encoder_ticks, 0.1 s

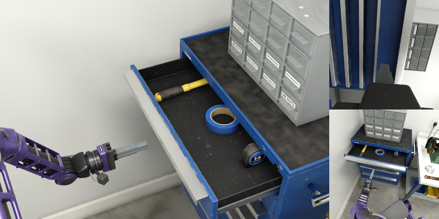R joints -53 58 -32 110 -93 62 77, 595 34 107, 71 -70 -1, 0 0 100, 0. Torso joints 15. Camera -192 -399 1060, 68 31 -67, 38 -92 -3
1445,2710,1689,3294,989,2749,2920,0,15

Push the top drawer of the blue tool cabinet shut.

1469,2718,1678,3276,969,2731,2920,0,15
